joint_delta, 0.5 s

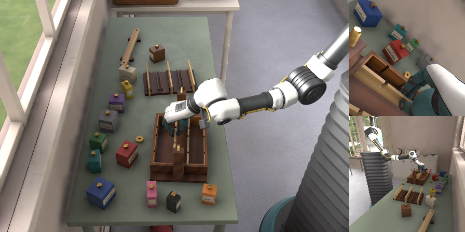R joints 27 4 70 -22 -65 30, 580 -332 95, -2 -13 -99, 87 -49 4, 1, tips 15 38 124, 24 54 126, 6 55 125, -10 43 56, -22 42 51. Torso joints 427. Base. Camera 954 463 1030, -30 -65 -70, -91 42 0

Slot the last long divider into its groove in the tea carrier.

R508488470460508506499t501513496i498493497m500495498r500499501l500500500 B500500500
